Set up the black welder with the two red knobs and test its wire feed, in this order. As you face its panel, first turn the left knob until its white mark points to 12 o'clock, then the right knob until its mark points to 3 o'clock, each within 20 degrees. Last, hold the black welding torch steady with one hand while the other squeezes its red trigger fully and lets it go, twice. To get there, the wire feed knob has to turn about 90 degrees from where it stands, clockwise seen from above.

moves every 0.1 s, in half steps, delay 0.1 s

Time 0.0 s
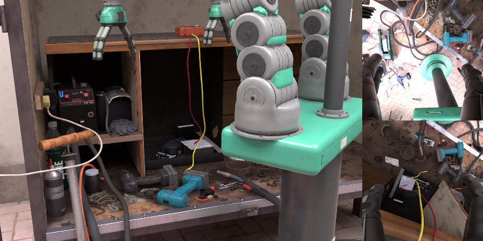C515 R540531683500600500433500426126t500425646i512574647m488574647e578431642 L447531585500600500567500574126t500575645i512426647m488426647e493435550

hold
L493504508503504504500
L487510518504508509500
L479518529507514513500
L470526541510520519500
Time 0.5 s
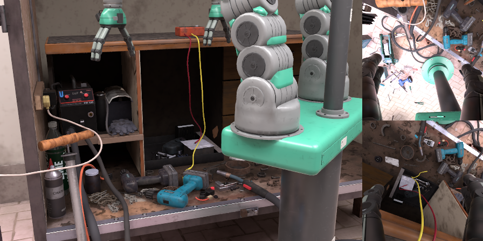C515 R540531683500600500433500426126t500425646i512574647m488574647e578431642 L444534589495600503571502570126t500575645i512426647m488426647e493436551

L465530547512522523500
L464530548513524526500
L464530548512524527500
L464528548510524526500
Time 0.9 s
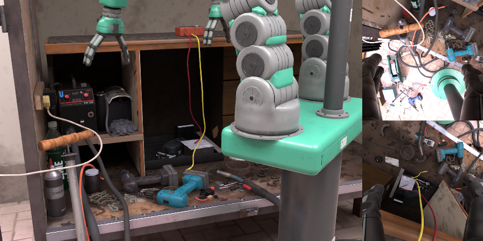C515 R540530683500600500433500426126t500425646i512574647m488574647e578431642 L437539598481597512581509559126t500575645i512426647m488426647e493439554

L462528547509522528500
L463530546511522529500
L463528546511522529500
L461524545510522531500
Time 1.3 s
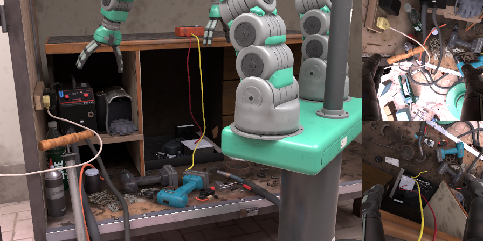C515 R540530683500600500433500426126t500425646i512574647m488574647e578431642 L427546610463590524587524544126t500575645i512426647m488426647e492447560

L461524545508522530500
L462524543508520530500
L463522541509520533500
L463522541509520533500
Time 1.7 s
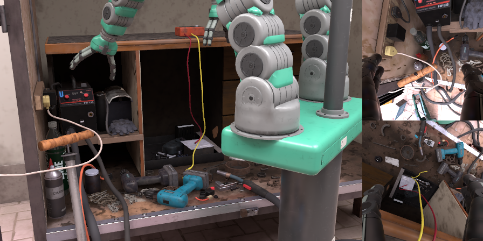C515 R540530683500600500433500426126t500425646i512574647m488574647e578431642 L418551620449578535585542531126t500575645i512426647m488426647e491455566

L463522541509518533500
L464522539509518533500
L464520535509518533500
L467518534509516533500
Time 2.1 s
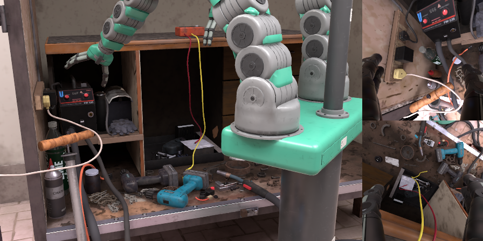C515 R540530683500600500433500426126t500425646i512574647m488574647e578431642 L410555629438563547577559523126t500575645i512426647m488426647e490466574

L468520532509516533500
L466520531508516534500e511584538
L467516530510514535500e512590532
L470516529511514534500e503592523
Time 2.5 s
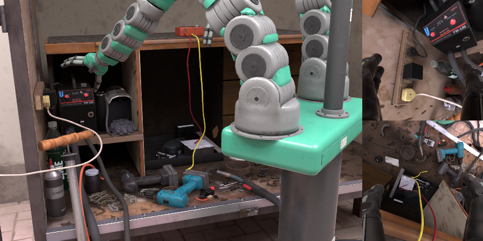C515 R540530683500600500433500426126t500425646i512574647m488574647e578431642 L402559637431544557563575519126t500575645i512426647m488426647e492482582

L472516525511512534500
L473516524513508535500
L475512525514504536500
L475512525512500536500
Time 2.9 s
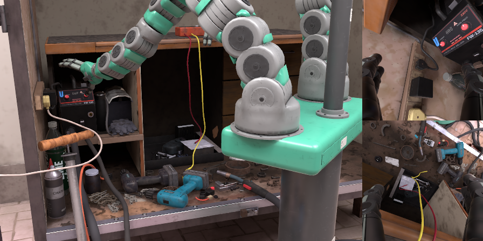C515 R540530683500600500433500426126t500425646i512574647m488574647e578431642 L396561643426521564544587521126t500575645i512426647m488426647e489501585

L475512520510496535500
L479512518509494533500
L483508514508494527500
L488504509506494522500
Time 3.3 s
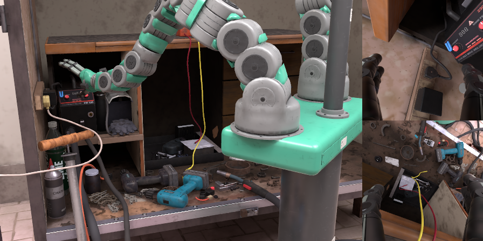C515 R540530683500600500433500426126t500425646i512574647m488574647e578431642 L392563647421500562522594528126t500575645i512426647m488426647e483514587

L493504505504496514500
hold
hold
hold
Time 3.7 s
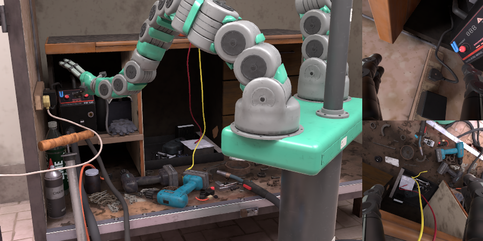C515 R540530683500600500433500426126t500425646i512574647m488574647e578431642 L391563648420494560516594530126t500575645i512426647m488426647e481517587

hold
L499502502
L494504515
L486510533
L481512549
L477512561
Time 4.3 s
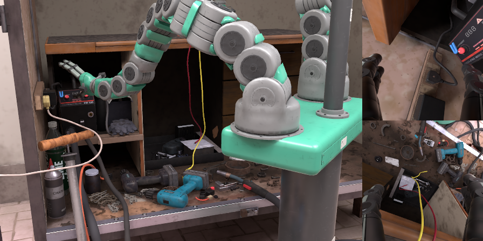C515 R540530683500600500433500426126t500425646i512574647m488574647e578431642 L388565653420495560516594530126t500575645i512426647m488426647e476521588

L476514562
L478514556
L478510538
L479510518
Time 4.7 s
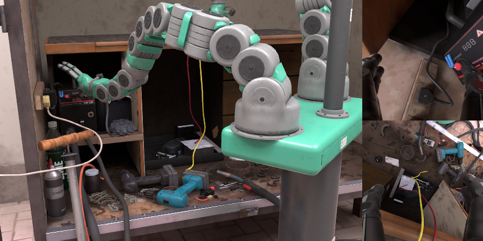C515 R540530683500600500433500426126t500425646i512574647m488574647e578431642 L383569666420495560516594529126t500575645i512426647m488426647e469529591

L481502505
L486502497
L491504495
L492506493
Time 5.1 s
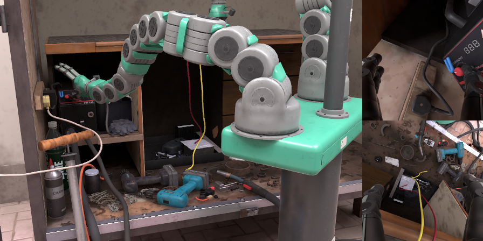C515 R540530683500600500433500426126t500425646i512574647m488574647e578431642 L380569667421494560516594530126t500576645i512426647m488426647e466530589

L493506492
L492506491
L491506492
L492506493t500498501
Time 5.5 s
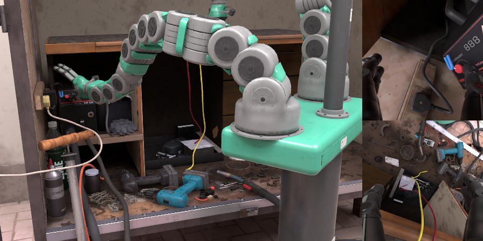C515 R540530683500600500433500426126t500425646i512574647m488574647e578431642 L379570666421495561517594530126t500577645i512426647m488426647e465531588

L492504493t500497501
L490504494
hold
Lt500496502
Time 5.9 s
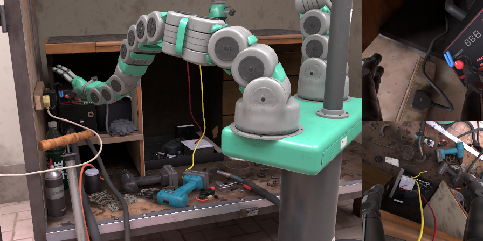C515 R540530683500600500433500426126t500425646i512574647m488574647e578431642 L378571664421495561517594529126t500577645i512426647m488426647e464531587

hold
hold
L502504497t500496502
L508506493
L521506491
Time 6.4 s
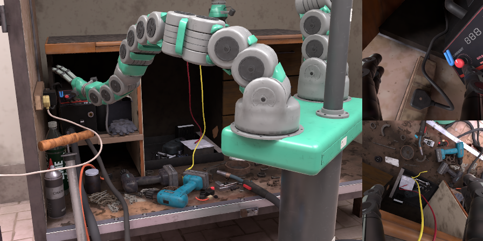C515 R540530683500600500433500426126t500425646i512574647m488574647e578431642 L378572664421495561516594529126t500574646i512426647m488426647e465531587

L533502491t500501500
L549500502t500502499
L564500517
L570500523
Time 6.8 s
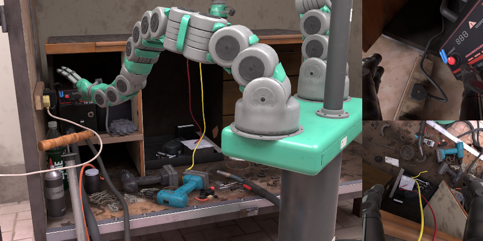C515 R540530683500600500433500426126t500425646i512574647m488574647e578431642 L387573663421495561516594529126t500574646i512426647m488426647e474529591

L567494528
L554484539
L536478546
L514484536
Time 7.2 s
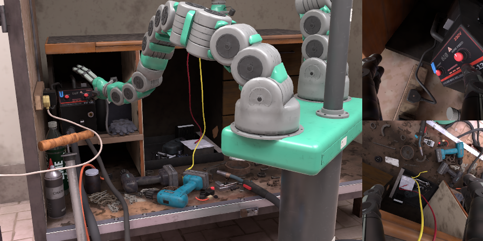C515 R540530683500600500433500426126t500425646i512574647m488574647e577431642 L400570670421494561516594529126t500575646i512426647m488426647e484526599

L495494520
L487498507
L489500499
L494504494
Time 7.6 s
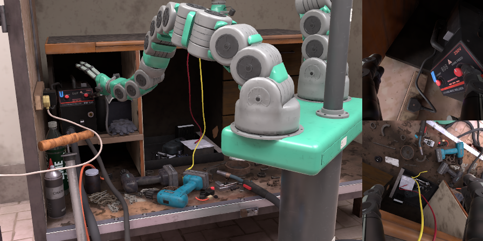C515 R540530683500600500433500426126t500425646i512574647m488574647e578431642 L399569674420494560516594530126t500575646i512426647m488426647e482526599

L493506492
L493506492
R500500500 L493504492
L492504493
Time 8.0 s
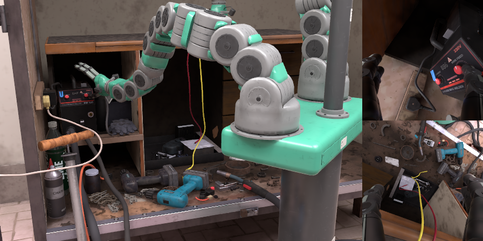C515 R540530683500600500433500426126t500425646i512574647m488574647e578431642 L399570673421495561517594530126t500576645i512426647m488426647e482527598

L492504493
L492502493
L491502495
L491502495t500498501
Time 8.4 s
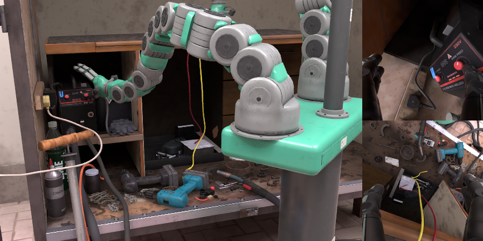C515 R540530683500600500433500426126t500425646i512574647m488574647e578431642 L398571671421495561517594529126t500576645i512426647m488426647e481527597

L491500495
Lt500498501
Lt500497501
L497500501
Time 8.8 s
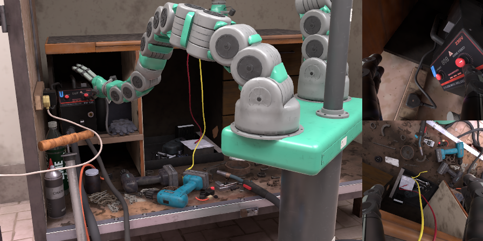C515 R540530683500600500433500426126t500425646i512574647m488574647e578431642 L397571671421495561516594529126t500576645i512426647m488426647e480527597

hold
R500502500t500503500i500498500m500498500 L500500500t500497501
R506510497498498499500t500508500i500492500m500492500 L504502497t500497501
R514522492497498498500t500512500i500488500m500488500 L508504493
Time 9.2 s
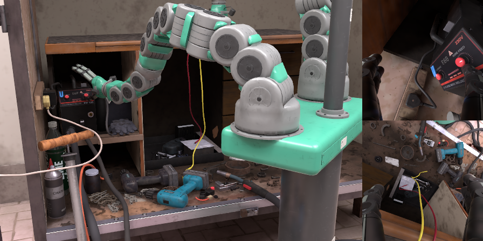C515 R540531683500600500433500425126t500427646i512572647m488572647e578432642 L397571670421495561516594529126t500575645i512426647m488426647e480528597

R520534488495498497500t500511500i500489500m500489500 L521500480
R526542487493496496500t500509499i500490499m500490499 L534494464500500500500t500501500e543482492
R529550484491494495500t500506500i500489500m500489500 L555492455497502498500
R533558482490494494500t500505500i500489500m500489500 L573492452490506497500t500498499i500503500m500503500
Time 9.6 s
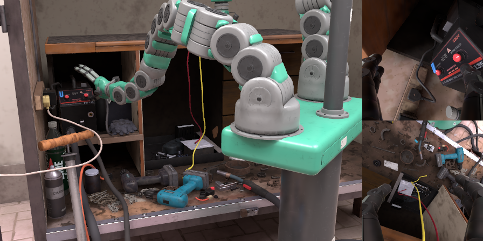C515 R545539680503600495435498424101t500440646i512558647m488558647e579435645 L402571664421495561517594529126t500574646i512426647m488426647e490524596

R534560480489496496500t500505500i500488500m500488500 L585510463482510492500t500492500i500508500m500508500e596456513
R533558482490496497500t500507500i500489500m500489500 L593526481475512488500t500489500i500512500m500512500e594458516
R533558482490496497500t500508500i500489500m500489500 L596538488470510483500t500489500i500511500m500511500
R534560480490496497500t500508500i500488500m500488500 L595536489470506481500t500492500i500511500m500511500e591456514
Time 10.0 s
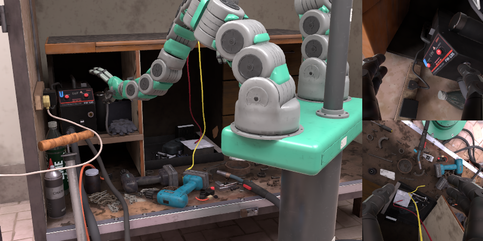C515 R552552676506599487438494422081t500447646i512545647m488545647e581442651 L422574658427510568525596513112t500565646i512436647m488436647e511516598

R533558482489496499500t500509500i500490500m500490500 L596540488471500474500t500494500i500511500m500511500e587452517
R533558482491496500500t500509500i500495500m500495500 L596536492475496472500t500495500i500511500m500511500
R531560481491498500500t500509500i500496500m500496500 L593538490478490469500t500495500i500511500m500511500
R531558481491498500500t500509500 L589536493481486469500t500493500i500511500m500511500
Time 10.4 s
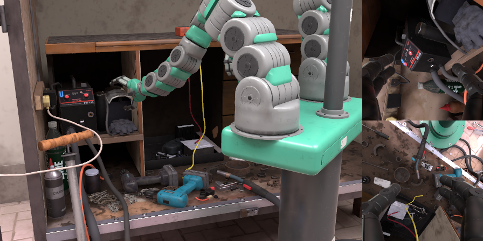C515 R560566671508598480440489421061t500457646i512535647m488535647e583449658 L443583655432535564542590495091t500557646i512449647m488449647e529507601

R531558481492498502500t500502499i500496499m500496499 L588536494482484467500t500492500i500510500m500510500
R530558483492500502500t500508498i500491498m500491498 L589536493483484465500t500492500i500504500m500504500
R530560483492500502500t500503500i500500499m500500499 L587538492485484466500t500491500i500503500m500503500
R531562478491500504500t500507500i500497500m500497500 L585538495486482467500t500492500
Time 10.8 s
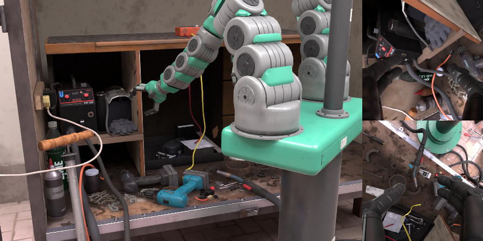C515 R567579668507596473441483421048t500464645i512529646m488529646e587459666 L462592654437557552563577492073t500549646i512458647m488458647e542500603

R530560480491502504500t500500501i500504501m500504501 L583536496486482467500t500498499i500506499m500506499
R528558483493502505500i500503501m500503501 L583536496487484465500t500502500i500501500m500501500
R529560482493502505500 L581536495487482465500t500498500
R530562480494504506500 L579538494487482465500t500497500e529504498
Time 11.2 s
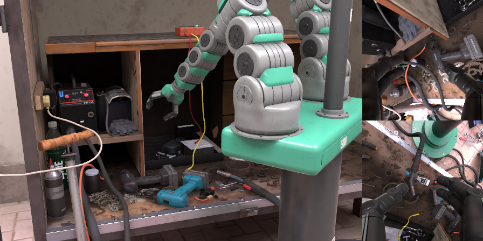C515 R572591664504594467441476423047t500467645i512531646m488531646e591467672 L478599653445573540579562495066t500545646i512461646m488461646e549498604

R528562479494506506500 L580538497487482465500e508494507
R525560480494506506500 L578538496486482467500e494490515
R526562482496506507500 L575538497486482467500e486488522
R527562481498506508500 L577538497486482467500e480494523
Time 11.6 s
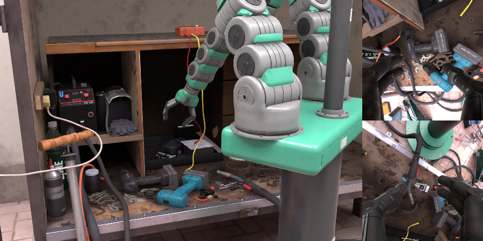C515 R579606658498592462439469427050t500466646i512533647m488533647e599483682 L498609651461588525592539504065t500542646i512460647m488460647e554499605

R522562480498508508500 L576540495484480468500
R523562479496508507500 L578544496484480468500
R522562480498510508500 L579546498483480470500e468512532
R521564480501510507500 L580546501483480470500
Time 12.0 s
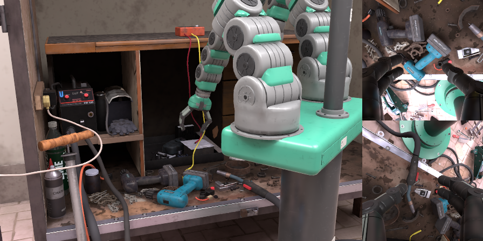C515 R584620654490591459437463432050t500466646i512533647m488533647e609498688 L515619650478597511597520516065t500542646i512460647m488460647e550502610

R520566481502512508500 L582548500482480471500
R520562481502512508500 L583550499482480471500
R516564479502512508500 L584554501481480473500
R514564480502514508500 L584560501479480477500
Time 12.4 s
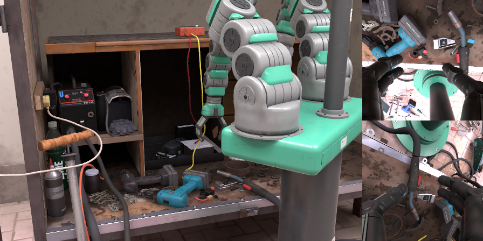C515 R588635649481590460434459438050t500466646i512533647m488533647e619515692 L534629650497600495596504529065t500542646i512460647m488460647e544511617

R512566479503514506500 L587562505479480481500
R511566481505514507500 L585564509481480485500
R508564477506516506500 L583568508483482490500
R505562480508516507500 L580570513484484496500
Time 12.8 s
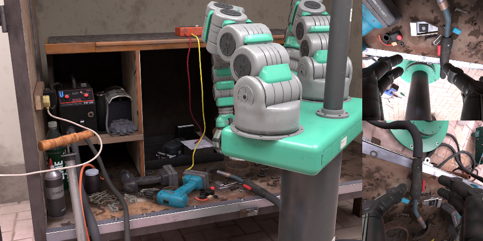C515 R590650645472589465430456444050t500466646i512533647m488533647e628534692 L553643652510598481590499543065t500542646i512460647m488460647e543528626

R502556480507514504500 L573572513487486502500
R502546485507512504500e527560488 L565570516492486507500
R500534488505510503500e526546487 L549556514495490509500
R499522493504506500500e515530490 L531542510499494506500
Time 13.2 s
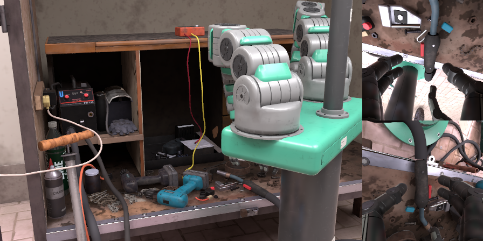C515 R591662642465589472426455450050t500466646i512533647m488533647e635548690 L568658655510596472585506552065t500542646i512460647m488460647e551547632

R499510497e505514496 L515520506501496503500
R501502498502502501500e501504498 L504508497
R500500500e500502500
hold
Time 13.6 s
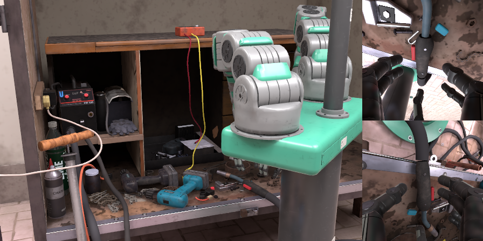C515 R591664641465590474425456451050t500466646i512533647m488533647e636550689 L571662656508596472584508554065t500542646i512460647m488460647e552549633

hold
hold
R492516493 L501518494
R485534489 L502538488
